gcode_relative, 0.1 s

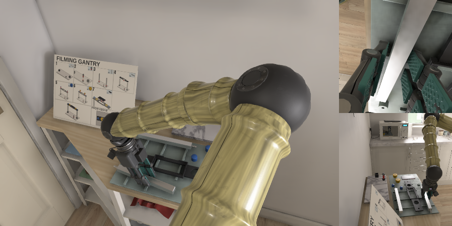R 573 95 42, 5 -33 -94, 99 15 0, 30. Camera 232 -277 765, 61 44 -66, 56 -83 -5

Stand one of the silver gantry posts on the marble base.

G91 G1 X0.0 Y0.0 Z0.0 A0.0 B0.0 C0.0 S0.0
